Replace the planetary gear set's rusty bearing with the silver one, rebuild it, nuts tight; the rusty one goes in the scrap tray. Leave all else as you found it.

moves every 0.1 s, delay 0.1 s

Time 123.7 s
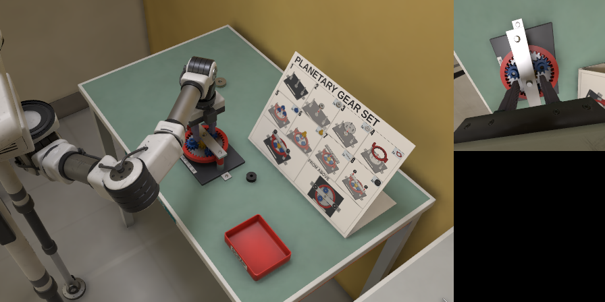C549 R489752477500600500583500556042e456697394

R500500500
R500500500500500500460
R500500500500500500460
R500500500500500500460
R500500500500500500461
hold
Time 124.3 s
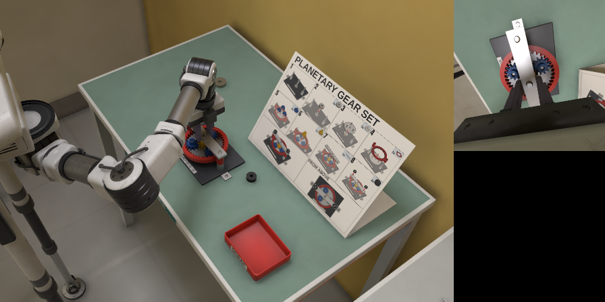C549 R489753477500600500583500556028e456697393

hold
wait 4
R500490500
R500482499
R497478497
R492483494
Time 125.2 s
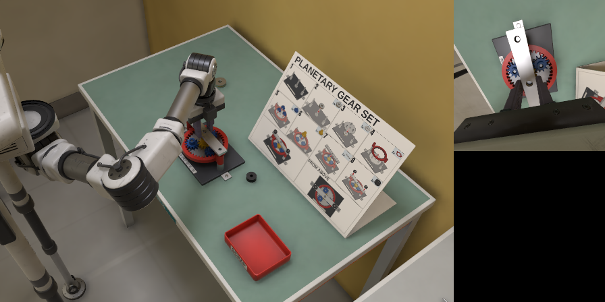C549 R489748477500600500583500556028e456696394

R482494488
R472507481500500500500e481499477
R465517476
R463524474
R465530475
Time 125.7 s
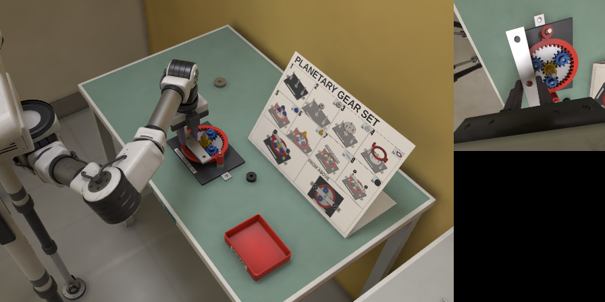C549 R477750468501600500583500556028e448695385

R468534478
R477536484
R485535490
R493527496
R498517499500500500514
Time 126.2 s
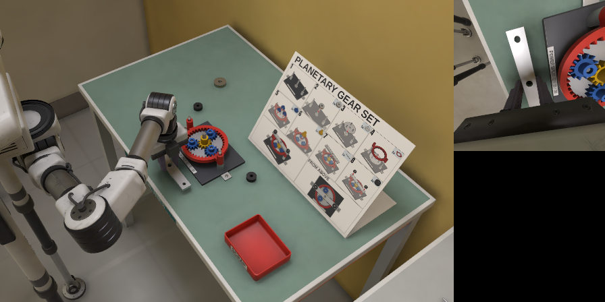C549 R464768460500600500583500556028e439704373

R500508500
hold
hold
hold
hold
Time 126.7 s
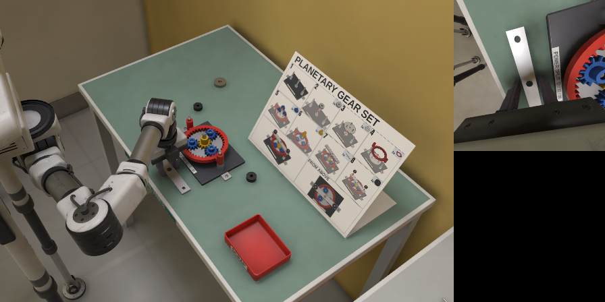C549 R464770460500600500583500556042e440705373

hold
hold
R500489500
R501478501500504500488
R505468505500518500500
R510466509500534500500
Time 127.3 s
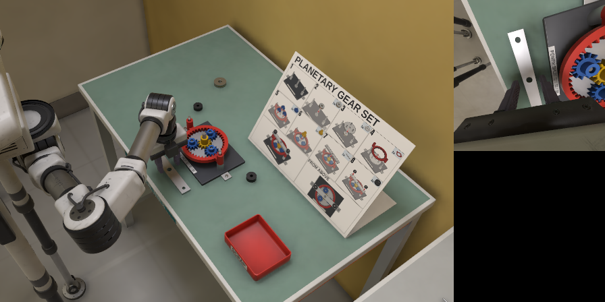C549 R465762461500600500588500548042e439700374

R513471513500547500500e509483515
R514480515500553500500e517500514
R515489516500555500500e519503515
R515492515500556500500e517501515
R515494515500556500500e514496515
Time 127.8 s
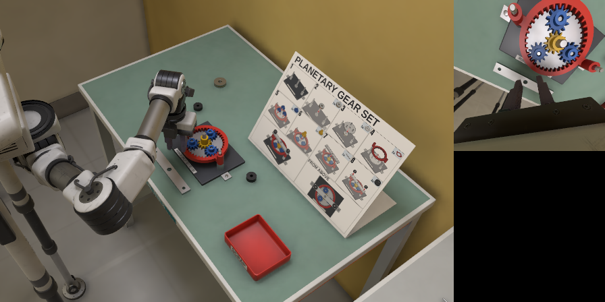C549 R472753468500600500592500460030e446696382

R515496515500556500500e514499515
R515498516500556500500e513497516
R514501515500554500500e514503514
R511505512500544499500e511502511
R508510508500531499500
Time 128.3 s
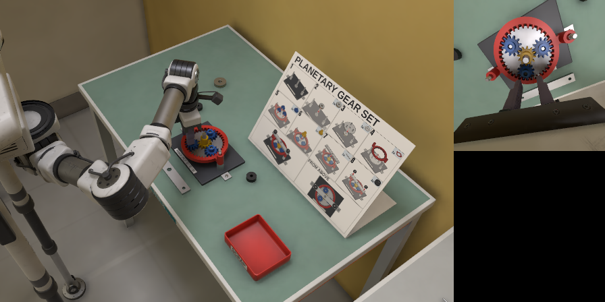C549 R479752475499600500528500404030e451696388

R505508504500516499500
R502503501500506500500
R500500500
hold
hold
R500504501
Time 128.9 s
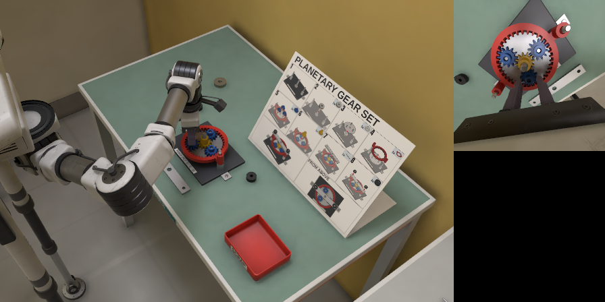C549 R480754476500600500508500400030e453696390

R500508501500499500500
R499510501
R500509500
hold
R500502500
